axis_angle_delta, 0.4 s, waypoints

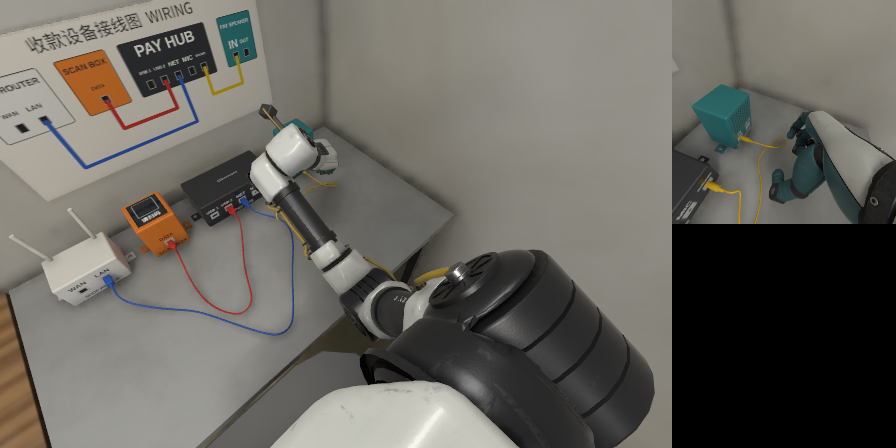R 523 -401 143, 43 0 -90, 0 -100 0, 34, tips 15 14 110, 15 81 111, 6 44 74, -10 40 66, -21 39 59. Base. Head -43 52. Camera 55 -55 662, 44 -42 -79, -68 -74 1

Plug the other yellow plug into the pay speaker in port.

done
